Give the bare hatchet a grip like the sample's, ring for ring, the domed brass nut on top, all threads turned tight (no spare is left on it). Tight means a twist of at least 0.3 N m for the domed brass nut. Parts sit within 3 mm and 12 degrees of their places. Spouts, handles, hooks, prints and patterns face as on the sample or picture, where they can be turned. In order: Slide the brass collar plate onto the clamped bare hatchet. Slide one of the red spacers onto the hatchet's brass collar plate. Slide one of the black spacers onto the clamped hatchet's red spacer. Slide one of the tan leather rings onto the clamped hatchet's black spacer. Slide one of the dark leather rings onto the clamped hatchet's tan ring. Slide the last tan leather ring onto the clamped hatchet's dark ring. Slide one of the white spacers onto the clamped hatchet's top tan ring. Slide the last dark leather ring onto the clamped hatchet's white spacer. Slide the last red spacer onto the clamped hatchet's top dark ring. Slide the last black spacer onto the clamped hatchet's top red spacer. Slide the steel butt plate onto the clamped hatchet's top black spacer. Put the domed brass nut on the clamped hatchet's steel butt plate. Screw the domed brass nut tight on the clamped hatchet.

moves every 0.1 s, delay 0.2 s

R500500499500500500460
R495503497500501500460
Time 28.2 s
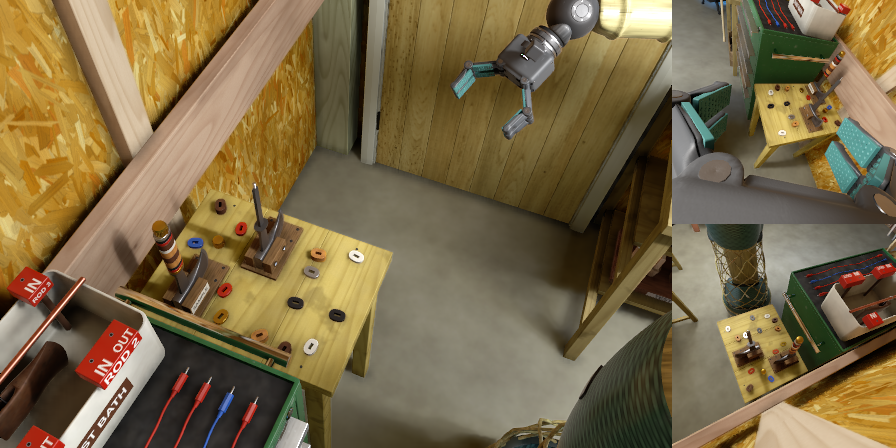C556 R566700449432552448436493576112e724677468

R487508494500503500460
R477515490500505499460
R468522486500507499474
R461526483500509499500
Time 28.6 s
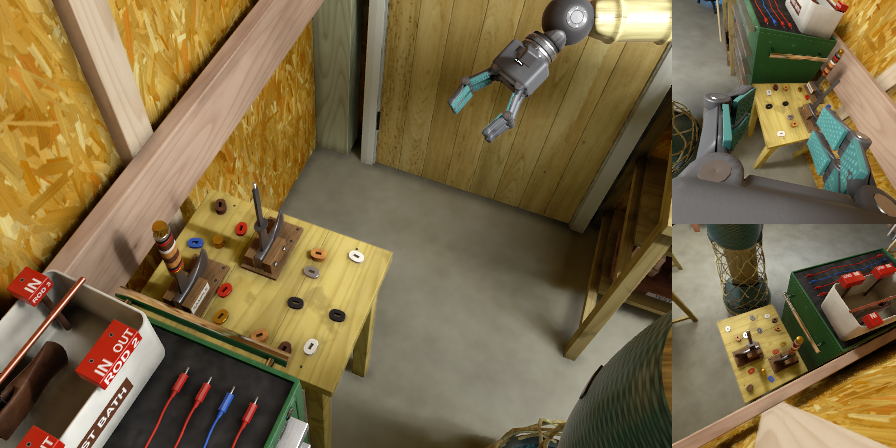C556 R560703447431552451439494579060e720673469

R459528482500509499500e459468506
R459528482500510499500e453466504
R459528482500510499500e448463501
R458528482500510499500e441460497
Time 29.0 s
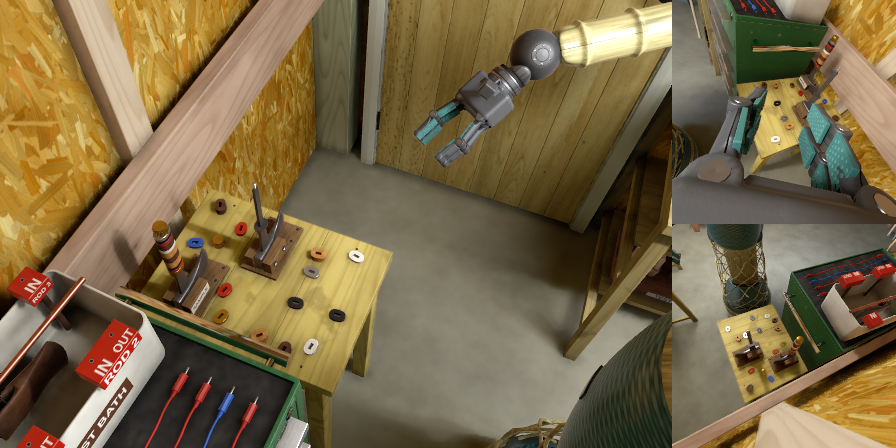C556 R543716440426554460450495586050e702659472

R458529481500510499500e434459493
R459528482500510499500
R460527482500509499500
R460527483500509499500
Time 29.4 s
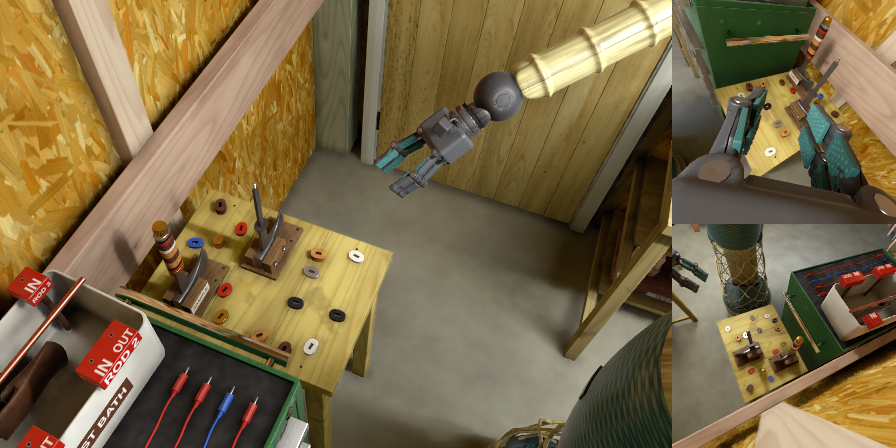C556 R524728433422555471463496593050e674642470

R459528483500510499500
R458529483500510499500
R458529482500510499500
R459529482500510499500
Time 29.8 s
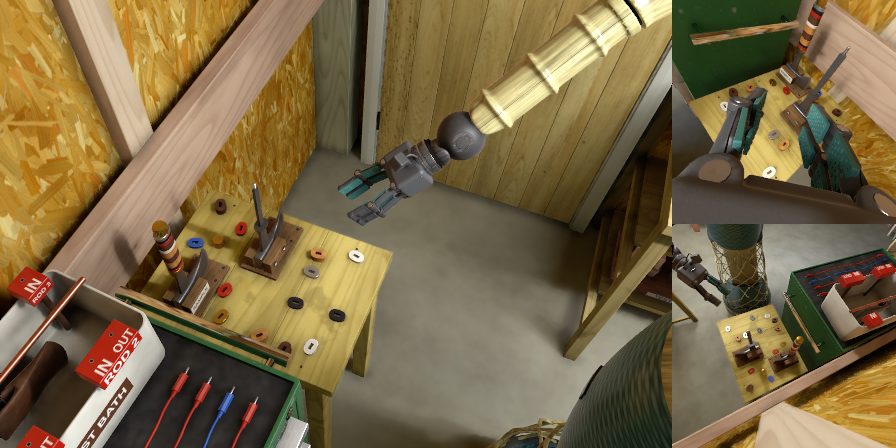C556 R506740426420557481476497597050e641631461

R459528483500510499500
R458529483500511499500
R458529482500510499500
R458529482500510499500
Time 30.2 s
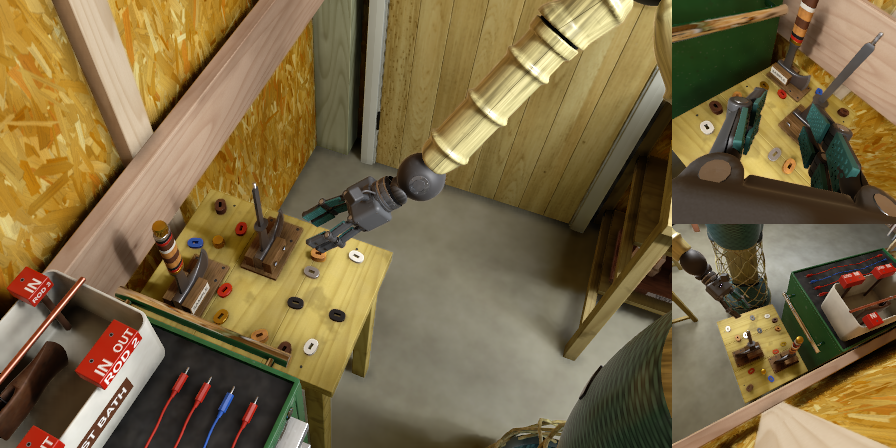C556 R488753418419558493490498600050e609629447

R458529483500510499500e437509454
R458528483500510499500
R458528482500510499500
R459529482500510499500e452524463
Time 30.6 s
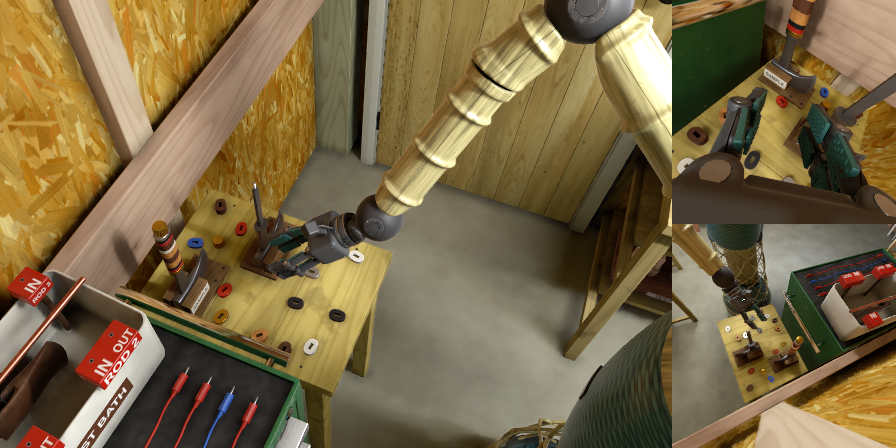C556 R469766411420559504504499600050e582634430

R459528483500510499500e457527466
R459528483499510499500e461531470
R460527483499510499500e466534476
R467523486500508499500e473531482
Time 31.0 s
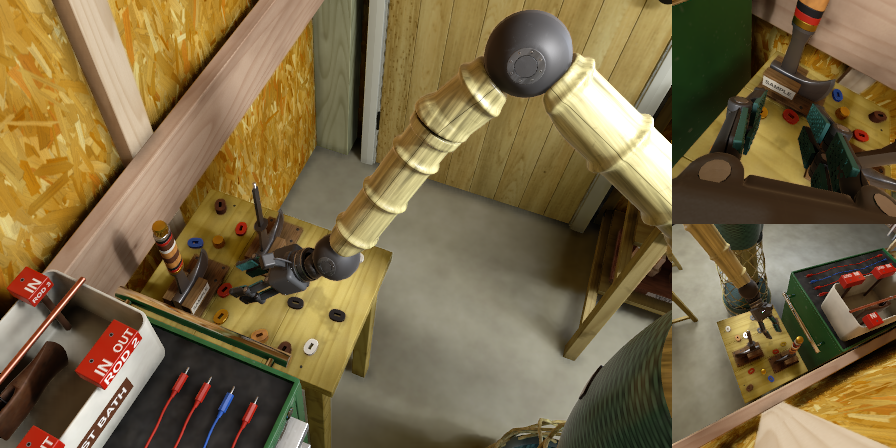C556 R451778404422561515519500598050e563646415

R477516490500506500500e482523488
R486508494500504500500e490515495
R494503497
hold
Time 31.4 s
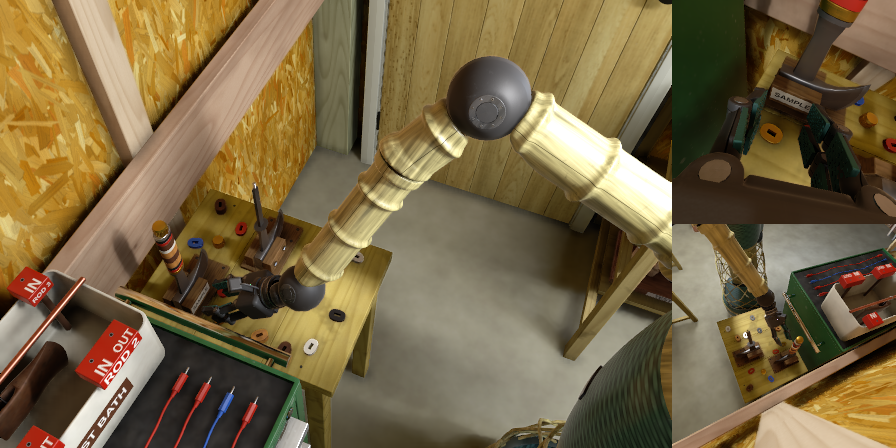C556 R440786399425562522528500596050e554656410

hold
hold
R498507500500501501500
R497514500500502501500
R497520500
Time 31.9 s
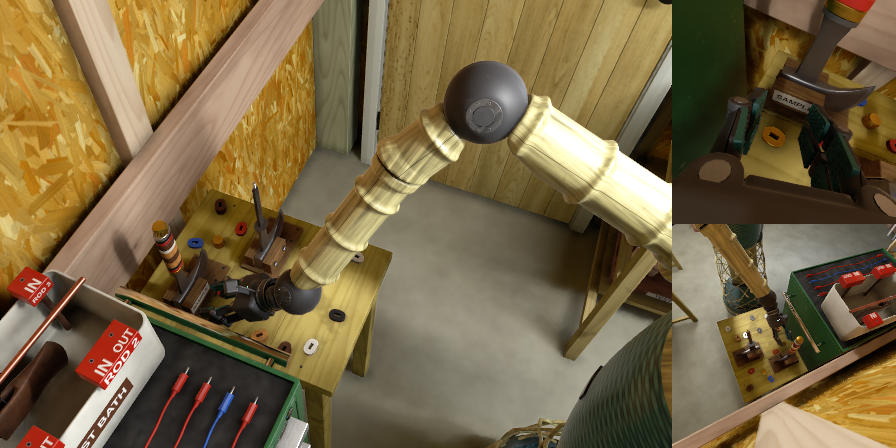C556 R439786399425562522528500596050e553658410

R499520499
R501513499
R500504500
Re499499497
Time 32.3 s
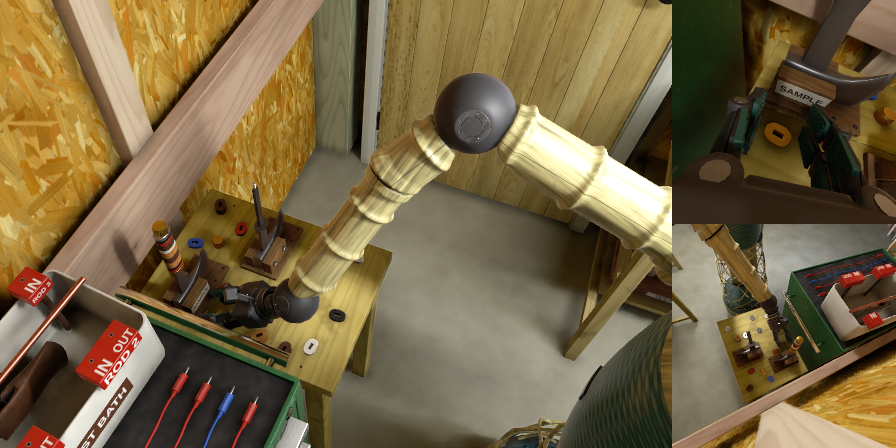C556 R438795399425561523530500596050e551665411

hold
hold
R501500500500500500480
hold
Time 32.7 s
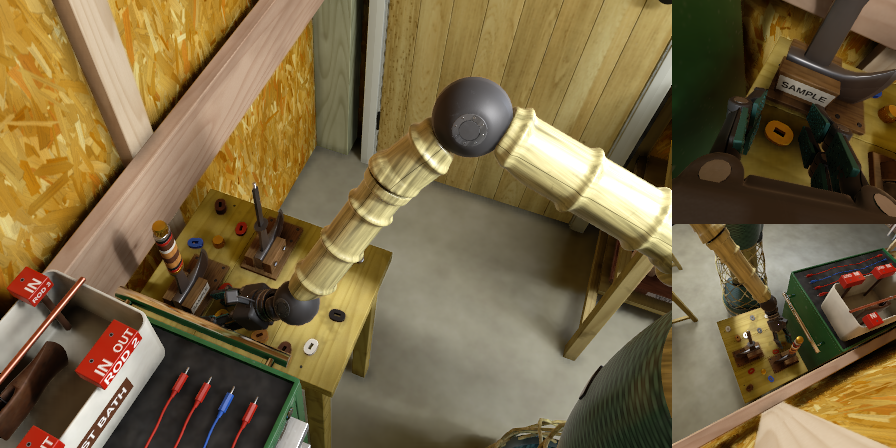C556 R438795399424561523530500595050e551665411

R500500500
hold
hold
R500500500500500500495
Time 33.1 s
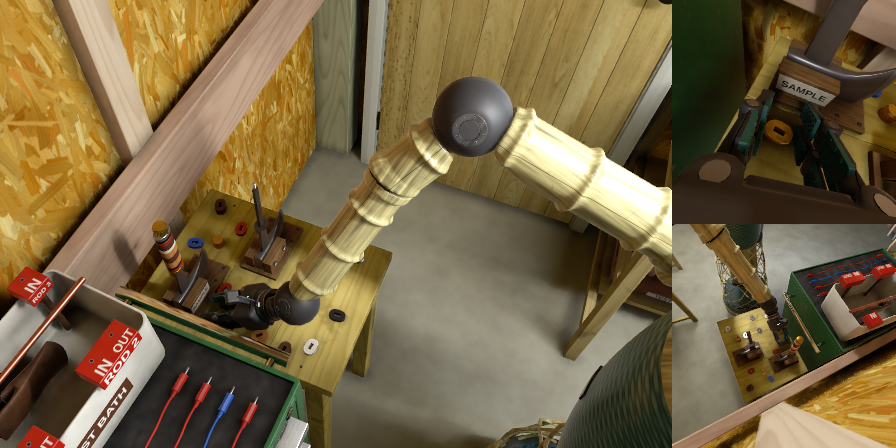C556 R438795399424561523530500596034e551665411

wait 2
R500491501
R501481503
R502468508
R503459513500499500500e516465500
R504454516500498499500e520461500
